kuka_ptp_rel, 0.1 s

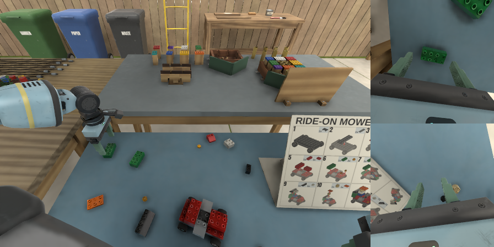R joints 123 68 -105 136 83 -81 -20, 360 -281 862, 0 -1 -100, -100 3 0, 41. L joints 119 69 -110 92 90 -70 -48, 490 468 796, 0 -1 -100, -94 -33 0, 86. Torso joints 387. Base. Head 20 43. Camera 200 28 1295, 69 25 -68, 34 -94 0

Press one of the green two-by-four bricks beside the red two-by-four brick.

L: PTP_REL {A1 -0.01, A2 -0.03, A3 -0.01, A4 -0.06, A5 0.03, A6 0.01, A7 -0.03}
